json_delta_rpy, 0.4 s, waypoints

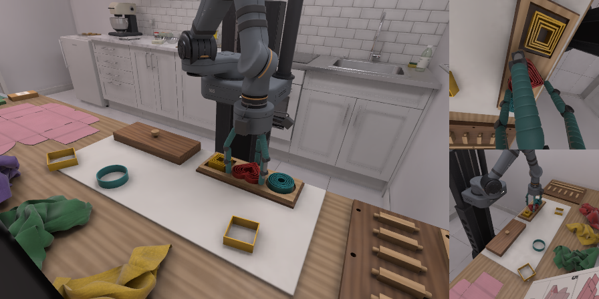R 361 233 39, -1 3 -100, -51 -86 -2, 101. Camera 901 440 437, -76 -41 -50, -49 87 4

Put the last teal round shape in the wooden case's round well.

{"arm": {"position": {"x": 2.6, "y": -4.3, "z": 26.0}}}
